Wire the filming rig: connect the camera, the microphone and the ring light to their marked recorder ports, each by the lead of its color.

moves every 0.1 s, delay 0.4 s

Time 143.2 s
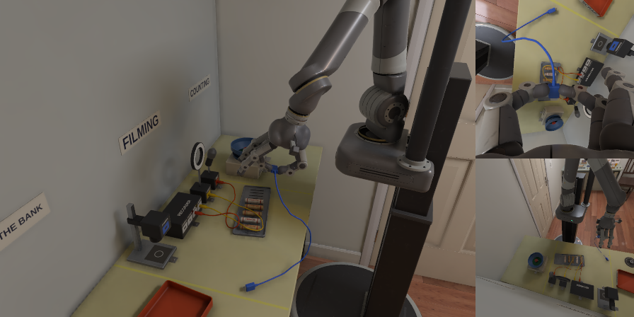C529 R525628459473596511404472504014t500479657i530594676m500517660r470595676e604503503

hold
hold
hold
hold
hold
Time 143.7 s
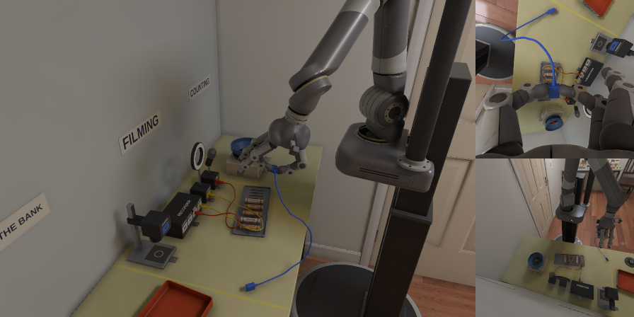C529 R525628459473596511404472504014t500479657i530594676m500517660r470595676e604503503

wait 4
R494504502500497499500
R487509504500493498500
R478516506501488498500
R470523508501483497500
R460529511501478496500
R454534514500474495500
R452537514500472495500
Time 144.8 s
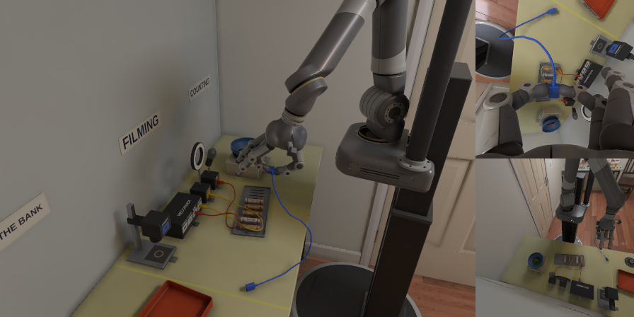C529 R522630460474596510404474499014t500479657i530594676m500517660r470595676e600503503

R453539514501472495500
R456542513502473495500
R459545512502474496500
R463548511502475497500
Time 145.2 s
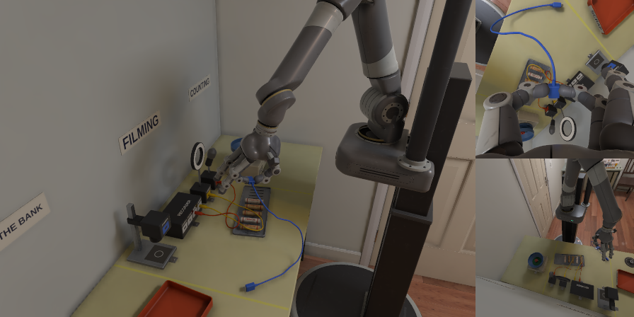C529 R508640463477597505406479472014t500479657i530594676m500517660r470595676e581509505

R467549510502477498500
R471549509503479498500
R474547508503480499500
R480538506502483499500e476537506
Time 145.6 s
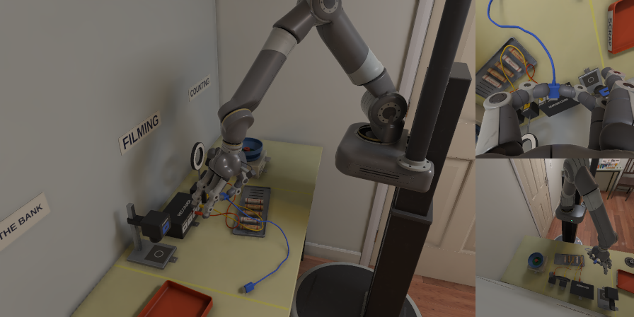C529 R486661470487599499428489431014t500479657i530594676m500517660r470595676e555525511

R485528505501487499500e483529505
R486524504e487524501
R486524504501498501500e489523500
R488521504e491519499
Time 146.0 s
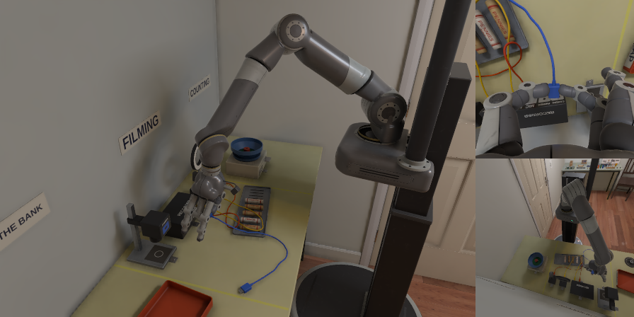C529 R472683474492600499455495411014t500479657i530594676m500517660r470595676e537545515

R491515503
R495507502
hold
hold
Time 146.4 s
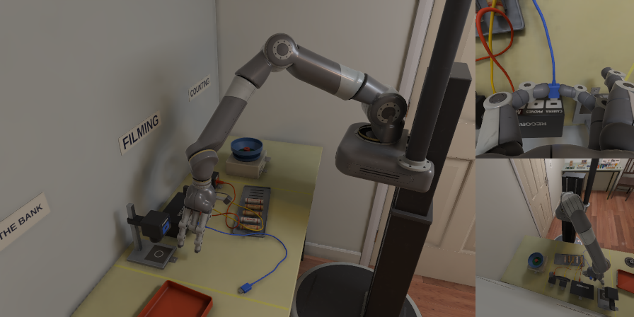C529 R466695476493600500466497406014t500479657i530594676m500517660r470595676e530558516

hold
hold
hold
hold
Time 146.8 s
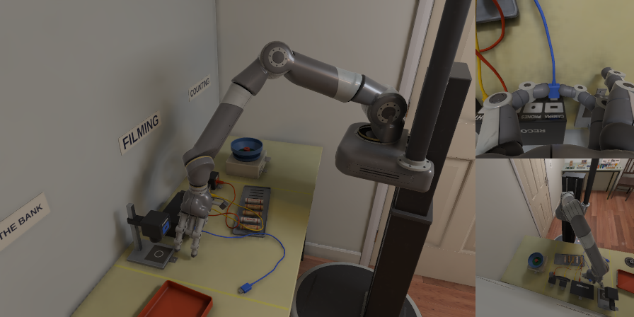C529 R463700477493600500466497406014t500479657i530594676m500517660r470595676e528562516

R498500500
R496500501499501500500
R495500502
R494500502
R494499501
R495500501
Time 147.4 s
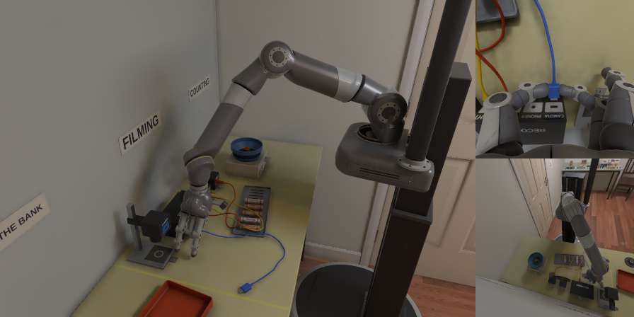C529 R463699477492600500466497406014t500479657i530594676m500517660r470595676e528562516

R496500502499500501500
R496500502
R496499501500500500500
R497500501
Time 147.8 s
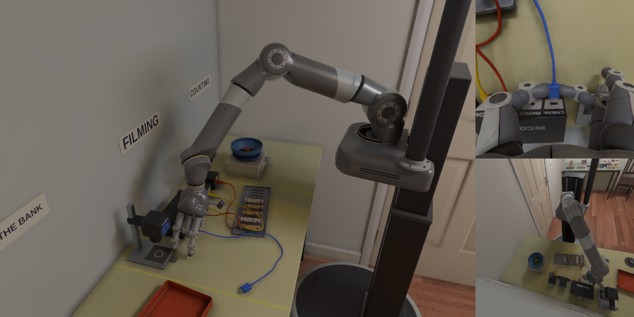C529 R461699478493600499465496406014t500479657i530594676m500517660r470595676e528564517

R497500501
R497500502
hold
R497500501
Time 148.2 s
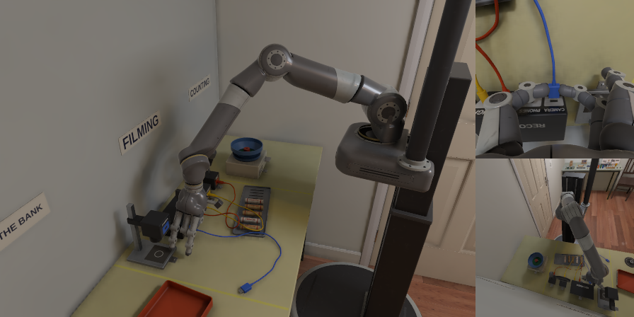C529 R458699478492600498465496406014t500479657i530594676m500517660r470595676e527565517

R496500501
R495499502
R495499502
R494500502
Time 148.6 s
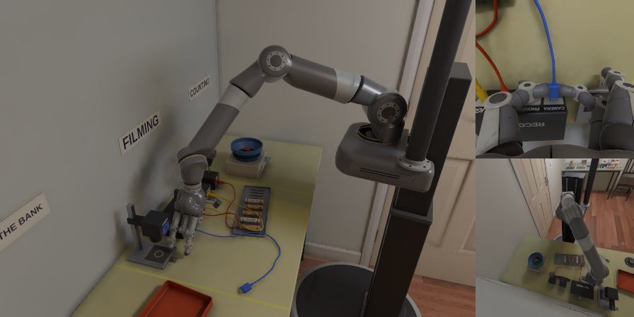C529 R458700479492600498465496406014t500479657i530594676m500517660r470595676e527565517

hold
hold
R498500501t500513493m500477486
R500500501t500504498m500491496
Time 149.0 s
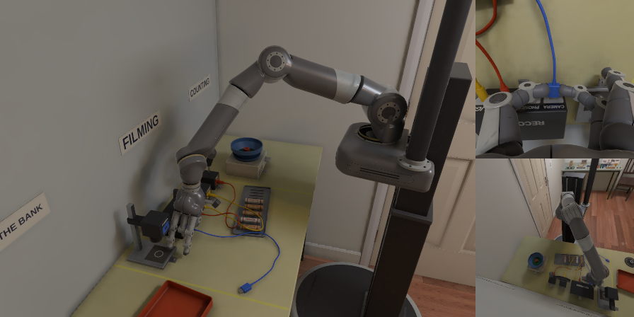C529 R457699479492600498465496406014t500479657i530594676m500516660r470595676e527566517

Rt500499500m500500501
R500500500t500498500m500502500
Rt500497500m500503500
Rt500496500m500503499
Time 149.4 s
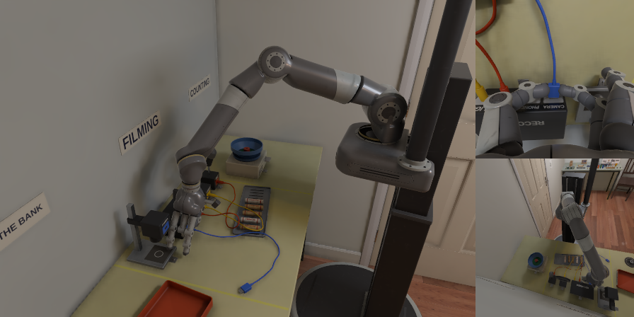C529 R457699479492600499465496406014t500479657i530594676m500516660r470595676e527566517

Rt500492501i500514493m500509499r500514493
Rt500495501i500517491m500507500r500517491
Rt500498500i500521488r500517490
Ri500517488r500516489
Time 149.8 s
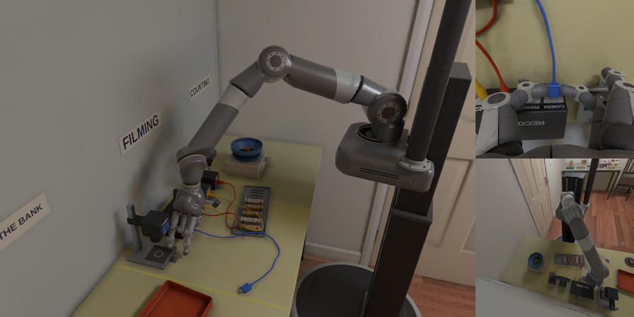C529 R457699479492600499465496406019t500477657i530594676m500519661r470595676e527566517

R502500500i500512490r500513490
R507500498r500510492
R510499497t500500501
R509499496500498501500i500508492
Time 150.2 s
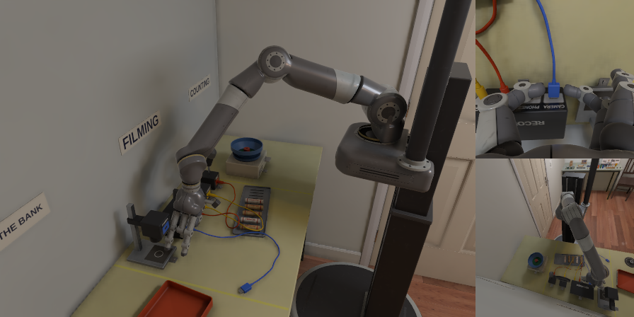C529 R457699479492600498465496406032t500471658i530611668m500526660r470610668e527566517

R507499497500497502500
R505500498500497502500
R502499499500497502500i500505496
Ri500505496
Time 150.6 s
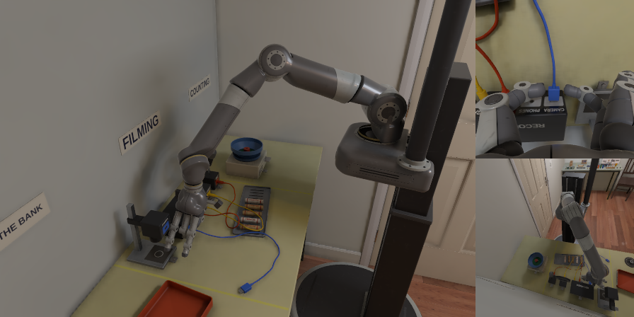C529 R459699478492600498465496406032t500471657i530618663m500526660r470624658e527564517

hold
hold
R501500500t500505500i500501499m500495500
hold
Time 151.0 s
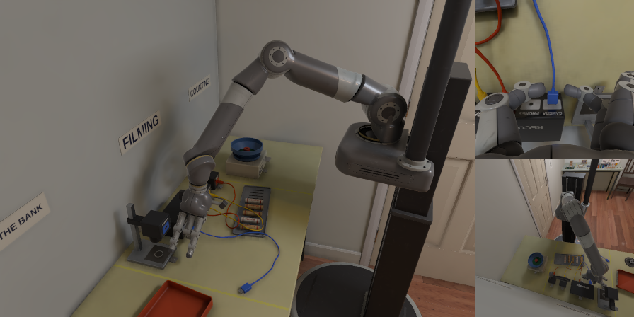C529 R461699477489599498470495405032t500471658i530621660m500526660r470624657e528562517

Rm500495500
Rt500503500m500495500
Rt500503500m500495500
Rt500503500m500495500
Rt500504500m500495500
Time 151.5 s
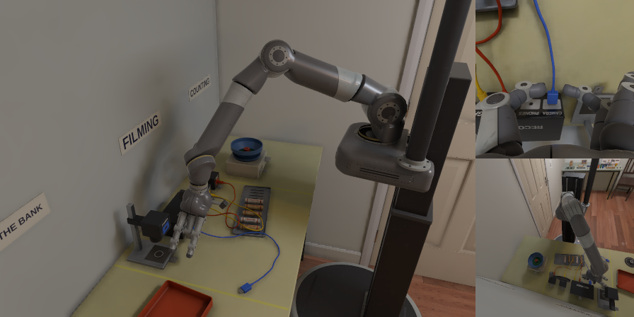C529 R461699477489599498470495405026t500474658i530623658m500523660r470624657e529561517

Rt500504500m500495500
Rt500504500m500495500
Rt500504499m500495500
Rt500505499m500495500
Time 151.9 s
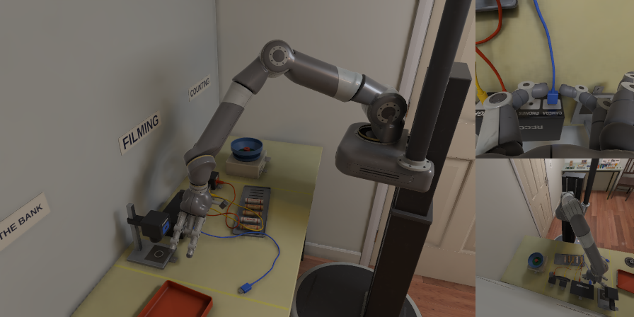C529 R461699477489599498470495405018t500477658i530623659m500518660r470624657e529561517

Rt500505499m500495500
Rt500504500m500496500
Rt500504500
Rt500499500m500499500
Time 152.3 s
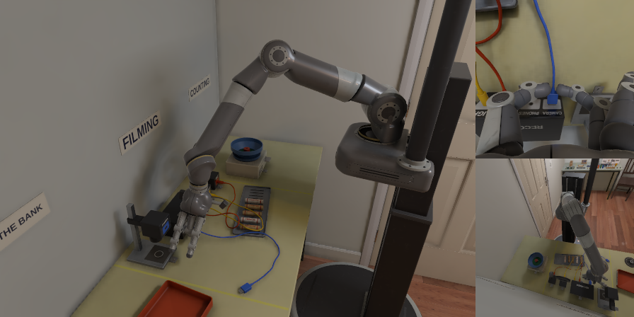C529 R461699477489599498470495405007t500481659i530623659m500512660r470624657e529561517

Rt500501498i500501499m500496497r500499501
Rt500503497i500497503m500493495r500494505
Rt500505497i500493506m500492495r500493506
Ri500490508r500492506
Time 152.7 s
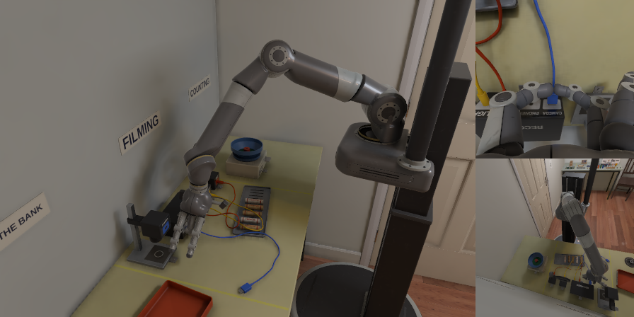C529 R461699477489599498470495405000t500486658i530623659m500508661r470624657e529561517

R499500501i500491507r500492506
R497499502i500492505m500491495r500492506
R495498503t500506497i500495503r500492505
R493497503500500501500i500495503m500490494r500492505
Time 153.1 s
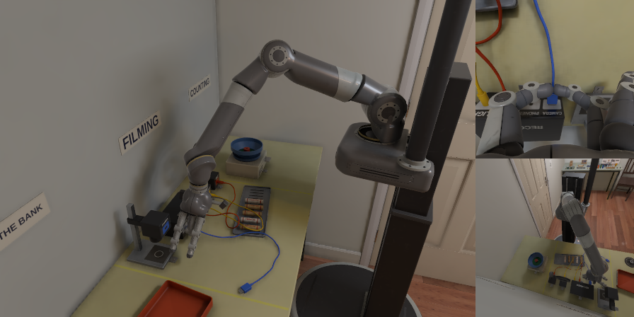C529 R461699477489599498470495405000t500485658i530620661m500507660r470620661e529561517

R491497504t500507496i500492505m500489493r500492505
R490498504m500488493r500492505
R489498504i500494503r500492504
R490499504r500495502
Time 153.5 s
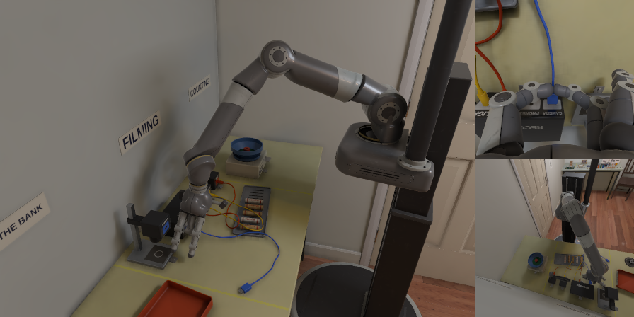C529 R461699477490599498470495405000t500485658i530609669m500507660r470610668e528562517

R488498505
R486498505t500508496i500496501r500496501
R484498506
R482498507i500495502
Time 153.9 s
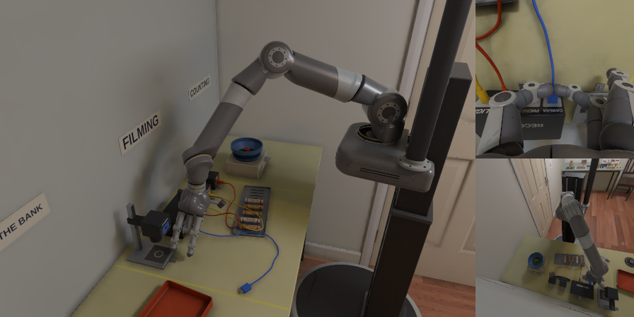C529 R460699478490599498470495405000t500485658i530602674m500507660r470601674e528563517

R481498507
R498502500500500500500
hold
hold
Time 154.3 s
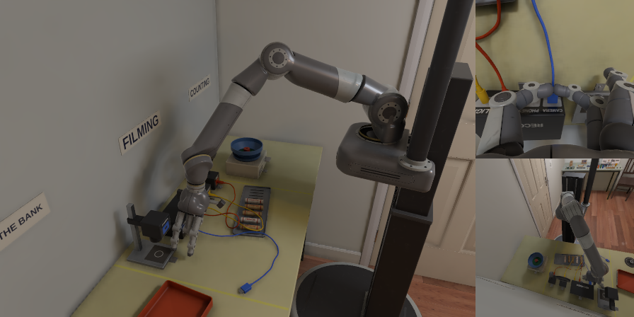C529 R460699478490599498469495405000t500485658i530598675m500507660r470596675e528563517

R497500502
R497500501
hold
hold
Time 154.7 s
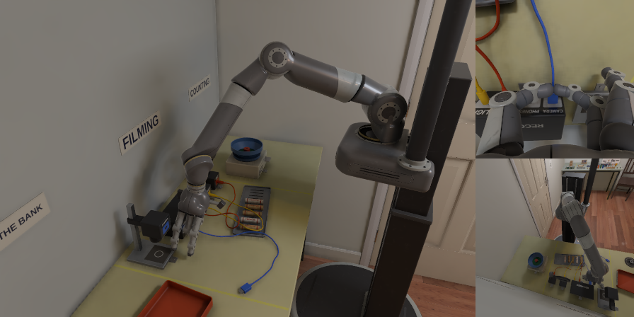C529 R460700478490599498468495405000t500486658i530594676m500507660r470594676e528563517

R498500500
R499500500
R501500500
hold
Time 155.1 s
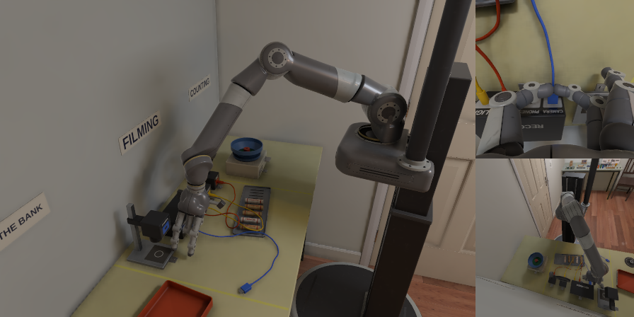C529 R460699478490599498468495405000t500486658i530594676m500507660r470594676e528563517

R499500500
R498500500
R497500501
R496500501
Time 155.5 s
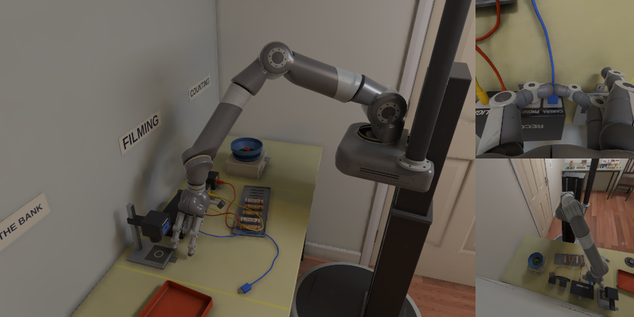C529 R460699478490599498469495405000t500486658i530594676m500507660r470594676e528563517

hold
hold
R499500501t500506496i500502499m500490493r500503499
R501500500t500501498i500513493m500499497r500513494
Rt500493500i500525485m500510499r500519490
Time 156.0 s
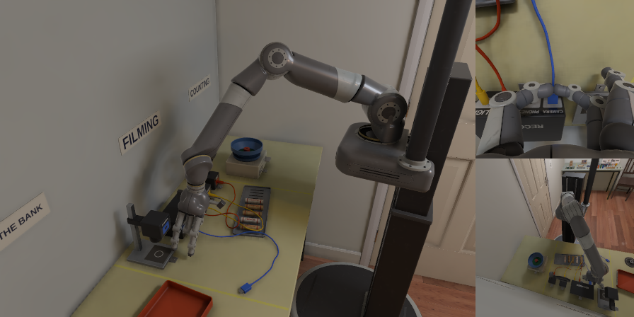C529 R460699478490600498469495405000t500486658i530594676m500507660r470594676e528563517

R501500500t500490502m500514500r500522486
Rt500489502i500515490m500514501r500518487
Rt500493500i500510492m500508501r500512490
Rt500498499i500506495m500503500
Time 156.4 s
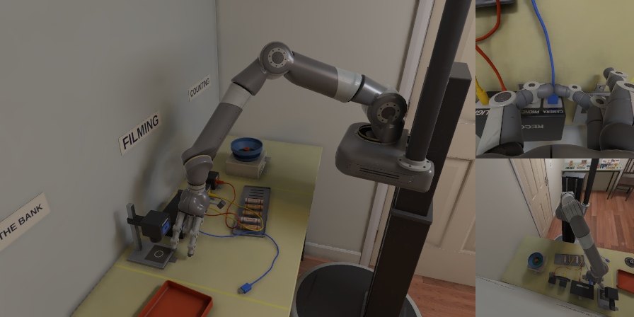C529 R460699478490599498469495405000t500486657i530601673m500508660r470602673e528563517

hold
R501500499
hold
Rr500501500
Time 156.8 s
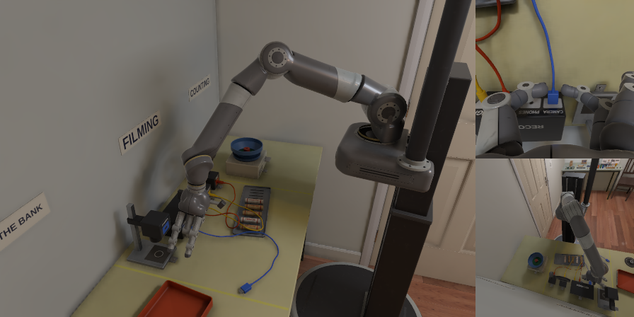C529 R460699478490599498469495405023t500476658i530622659m500522660r470623659e528563517

hold
hold
hold
R506496499t500495500m500505500
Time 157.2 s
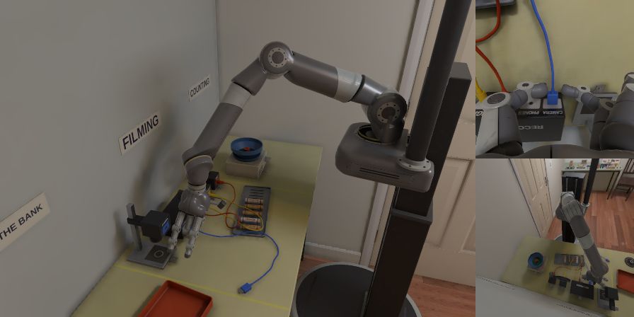C529 R460700477490599498469495405022t500476658i530624657m500522660r470624657e528563517

R511493499
R516490498500499500500
R518488496
R515489491500496499500
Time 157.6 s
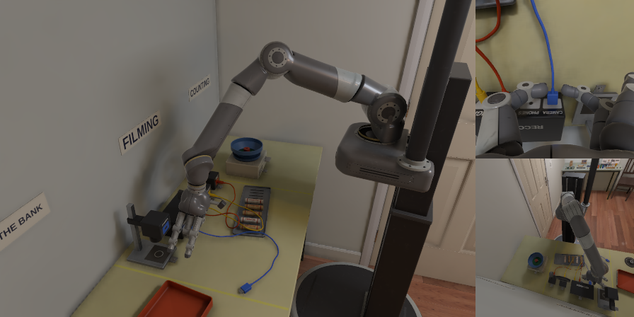C529 R461699477490599498469495405023t500476658i530624657m500522660r470625657e528563517

R511491486501492499500
R513492479502488499500
R517492472501485499500
R522495468501483499500
